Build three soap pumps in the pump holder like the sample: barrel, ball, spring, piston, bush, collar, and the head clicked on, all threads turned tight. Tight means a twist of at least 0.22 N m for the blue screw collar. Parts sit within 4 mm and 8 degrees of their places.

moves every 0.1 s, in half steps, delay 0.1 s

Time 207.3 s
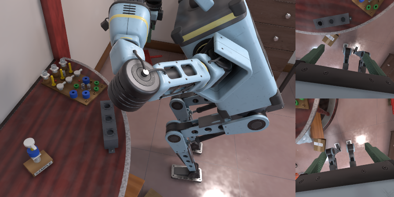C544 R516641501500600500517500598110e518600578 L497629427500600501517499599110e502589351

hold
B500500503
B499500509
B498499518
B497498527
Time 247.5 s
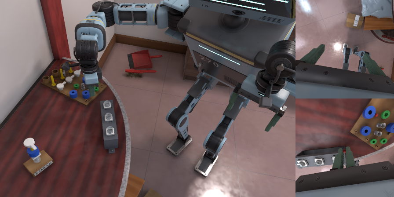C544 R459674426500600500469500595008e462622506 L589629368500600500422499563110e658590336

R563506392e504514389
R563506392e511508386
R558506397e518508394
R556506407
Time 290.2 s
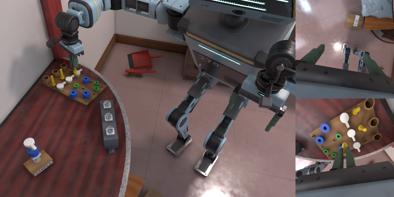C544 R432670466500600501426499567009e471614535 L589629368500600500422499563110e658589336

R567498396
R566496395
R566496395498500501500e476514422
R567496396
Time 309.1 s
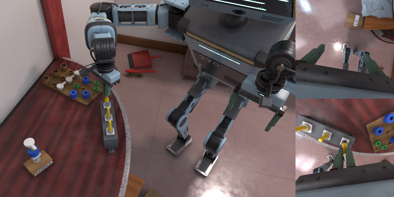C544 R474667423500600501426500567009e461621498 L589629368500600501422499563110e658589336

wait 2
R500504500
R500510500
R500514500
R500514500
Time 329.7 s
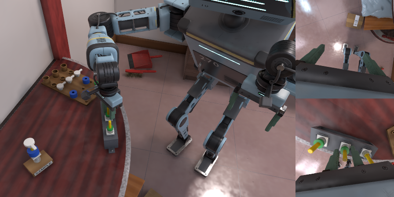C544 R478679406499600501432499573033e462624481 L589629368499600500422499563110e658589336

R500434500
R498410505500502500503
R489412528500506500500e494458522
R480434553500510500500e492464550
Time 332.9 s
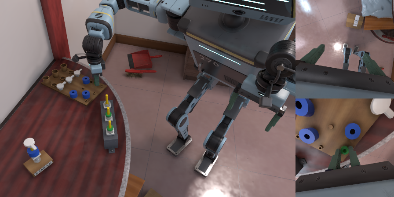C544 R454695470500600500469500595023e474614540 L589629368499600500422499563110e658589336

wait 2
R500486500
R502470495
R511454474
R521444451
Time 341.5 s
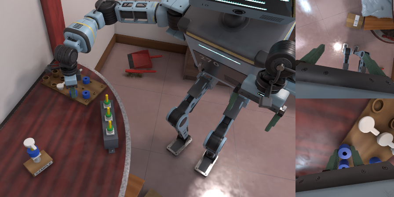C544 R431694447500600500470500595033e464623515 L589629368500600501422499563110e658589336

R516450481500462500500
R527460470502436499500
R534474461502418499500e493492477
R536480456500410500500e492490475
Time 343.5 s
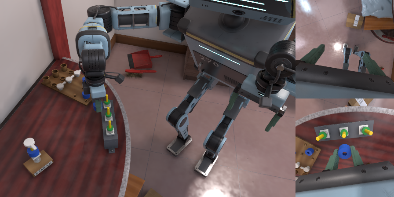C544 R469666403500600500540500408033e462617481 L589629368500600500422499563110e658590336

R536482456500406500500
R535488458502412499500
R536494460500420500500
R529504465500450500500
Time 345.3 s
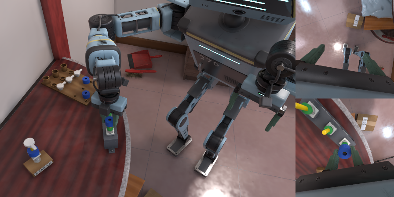C544 R481670388500600500595500468033e466619464 L589629368499600500422499563110e658589336

R500532500
R500522500499504498500
R500510500497528499500
R500506500500558500500
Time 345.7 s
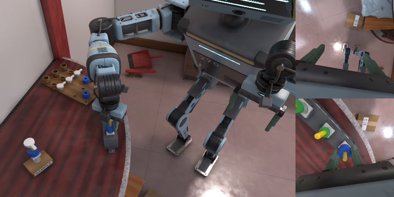C544 R481678388500600500595500467033e467622464 L589629368499600500422499563110e658589336

R500506500501584502500
R500506500500602500500e501502497
R500506500500608500500
R500506500500610500500
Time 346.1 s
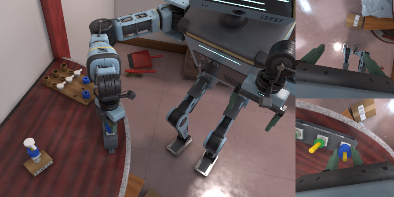C544 R481678388500600500561500420033e467623464 L589629368499600500422499563110e658589336

R500506500500608500500
R500506500500608500500e502506499
R500504500500610500500
R500504500500610500500
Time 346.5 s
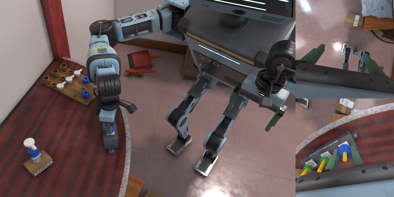C544 R481679388500600500483500401033e467625465 L589629368499600500422499563110e658589336

R502504499500608500500
R502504499500608500500e502506499
R502504499500610500500
R500504500500610500500
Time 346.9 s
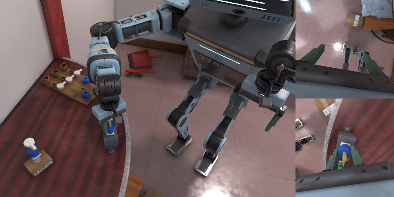C544 R481679388500600500422500438033e467627464 L589629368499600500422499563110e658589336

R500504500500610500500e500508500
R500504500498610501500
R500504500498610501500
R500504500499608498500
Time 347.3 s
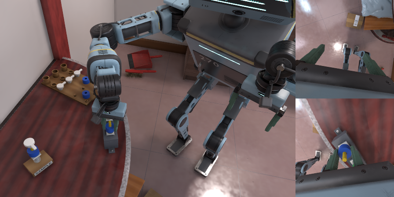C544 R481679389500600500403500525033e468628464 L589629368499600501422499563110e658590336

R500504500500608500500e504508499
R502504499500610500500
R501504497498608501500
R500504500498608501500e502510499
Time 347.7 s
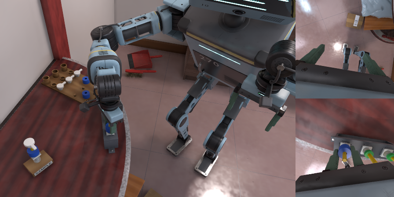C544 R481679389500600500453500588033e468631464 L589629368499600500422499563110e658589336

R500504500498608501500
R500504500500606500500
R501504497500594500500
R501504497498570501510e503506501
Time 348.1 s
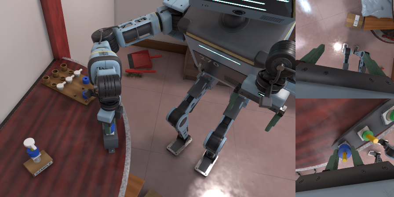C544 R481679389500600501532500595033e469633464 L589629368499600500422499563110e658589336

R500502500498512501500
R500500500500454500500
R500496500502418499500
R500496500502400499500
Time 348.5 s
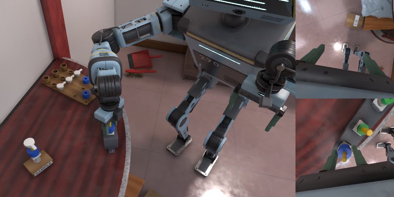C544 R481679388500600500543500590043e469634464 L589629368499600500422499563110e658589336

R500498500500394500500e494484502
R500500500500392500500
R500500500502392499500
R500500500502392499500
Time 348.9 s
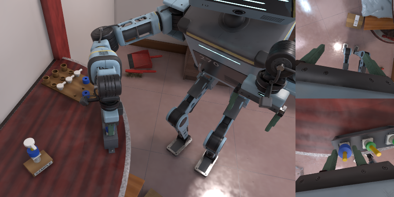C544 R481679388500600500466500594043e468631464 L589629368499600501422499563110e658589336

R500500500500392500500e496486501
R500500500500390500500
R500500500502392499500
R500500500502392499500
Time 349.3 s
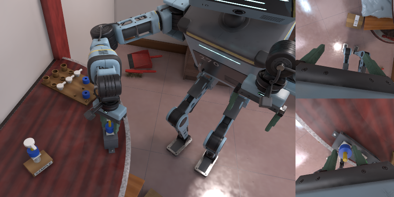C544 R481679388500600500408500539043e468629464 L589629368499600500422499563110e658589336

R500500500500390500500e496488501
R500500500500392500500
R498500501502392499500
R500500500502392499500
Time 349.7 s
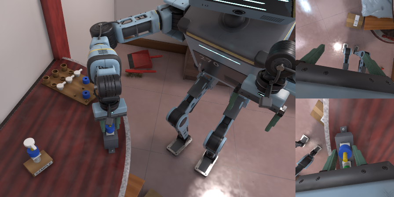C544 R481679388500600500406500467043e467627464 L589629368500600501422499563110e658589336

R500500500500390500500e497488499
R500500500500392500500
R500500500500392500500
R500500500500392500500
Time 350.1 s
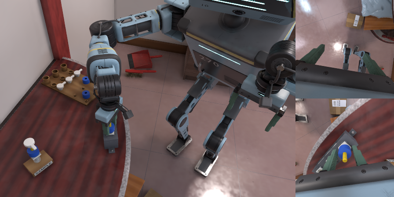C544 R481679388500600500470500405043e467625464 L589629368499600501422499563110e658589336

R500500500500392500500e498490501
R501500502502392499500
R501500502502392499500
R500500500500394500500
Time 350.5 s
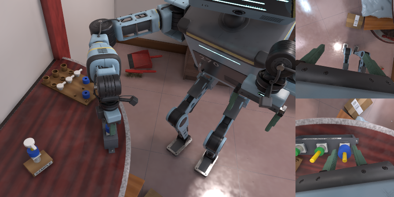C544 R481679389500600500550500413043e467624464 L589629368499600500422499563110e658589336

R499500498500408500500
R500500500500426500500e498490501
R500500500500460500500
R498500501500488500500
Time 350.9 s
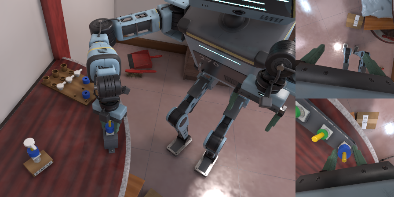C544 R481679388500600500594500466043e467622464 L589629368499600501422499563110e658589336

hold
hold
R500502500500528500486
R500502500500558500500
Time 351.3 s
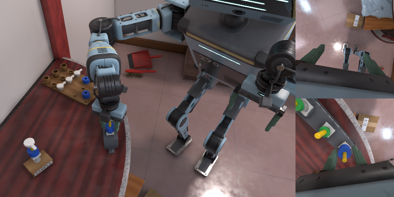C544 R481679388500600500596500471043e467622464 L589629368499600500422499563110e658589336

R500504500500580500500
R502504499500592500500e501504502
R502504499500600500495
R502504499500600500500
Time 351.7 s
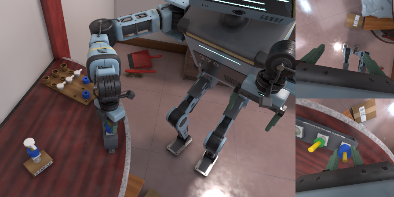C544 R481679389500600500565500424033e467623464 L589629368499600500422499563110e658589336

R500504500498600501500
R500504500498600501500e500502500
R500504500500600500500
R500504500500600500500
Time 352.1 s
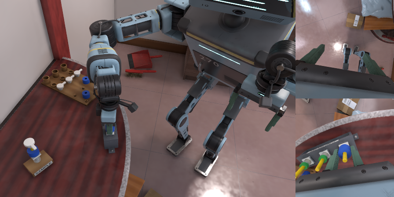C544 R481679389500600500494500400033e467625465 L589629368499600500422499563110e658589336

R502504499500602500500
R502504499500600500500
R500504500500600500500e501506502
R500504500500600500500
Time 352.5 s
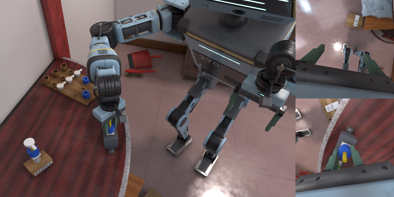C544 R481679388500600500426500432033e467627464 L589629368499600500422499563110e658589336

R500504500500602500500
R502504499500600500500e502508499
R502504499500600500500
R502504499500600500500
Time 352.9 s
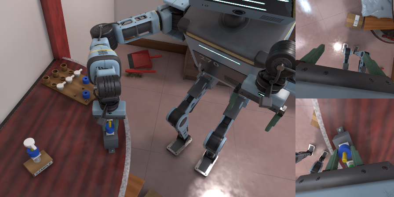C544 R481679388500600500400500493033e468628464 L589629368499600500422499563110e658589336

R502504499498600501500e503510501
R502504499498602501500
R502504499499602498500
R502504499499600498500e502510499
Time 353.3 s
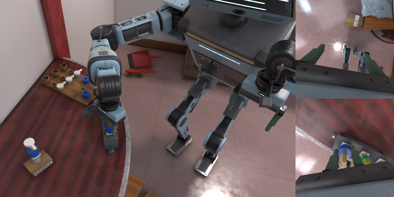C544 R481679389499600500430500572033e468630464 L589629368499600500422499563110e658589336

R502504499500598500500
R502504499500600500500
R502504499498600501500e504510499
R502504499498598501500
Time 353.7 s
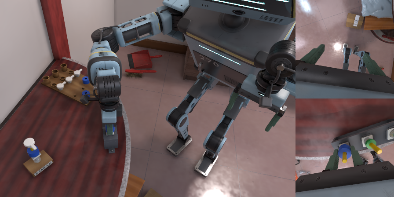C544 R481680389500600501489499599033e469633464 L589629368499600500422499563110e658589336

R502504499499586498500
R502504499499562498510
R502502499500508500500
R502500499500454500500
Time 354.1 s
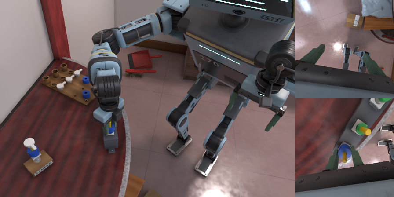C544 R481680389500600500558500581036e470635464 L589629368499600500422499563110e658589336

R499496498500418500500e494482500
R500496500500398500500
R500498500500392500500
R500500500502392499500
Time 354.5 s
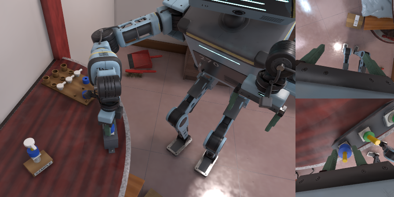C544 R481679388500600500508500600043e469633464 L589629368499600501422499563110e658590336

R500500500502392499500e497486499
R500500500500390500500
R500500500500392500500
R500500500502392499500
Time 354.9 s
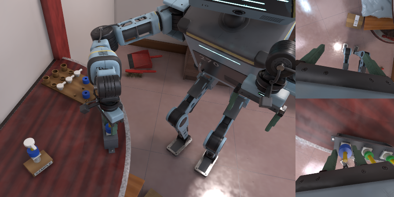C544 R481679388500600500432500573043e468630464 L589629368499600500422499563110e658589336

R500500500502392499500e497486499
R500500500500392500500
R500500500500390500500
R501500502500390500500
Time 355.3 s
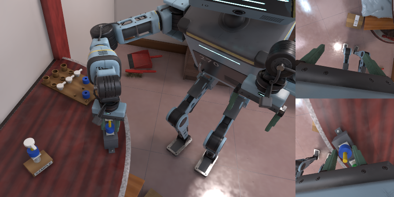C544 R481679388500600500400500500043e468628464 L589629368499600500422499563110e658589336

R500500500500392500500e496488501
R498500501500394500500
R498500501502392499500
R500500500502390499500
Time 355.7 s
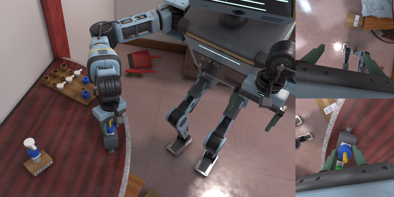C544 R481679388500600500426500433043e467626465 L589629368500600501422499563110e658590336

R502500499500392500500e499488498
R500500500500392500500
R498500501500392500500
R500502500500392500500
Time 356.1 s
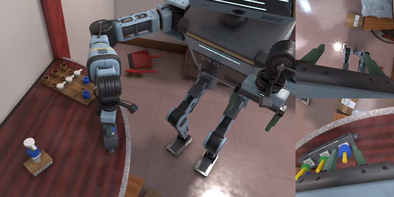C544 R481679388500600500499500400043e467624464 L589629368499600500422499563110e658589336

R500500500500392500500e497490499
R500500500500396500500
R500498500500408500500
R500500500502426499500
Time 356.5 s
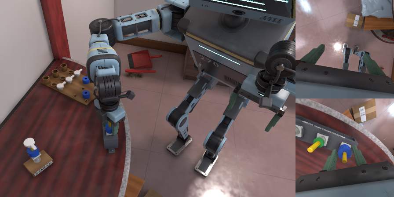C544 R481679388500600500579500439043e467623464 L589629368499600501422499563110e658590336

R500500500500458500500
hold
hold
hold
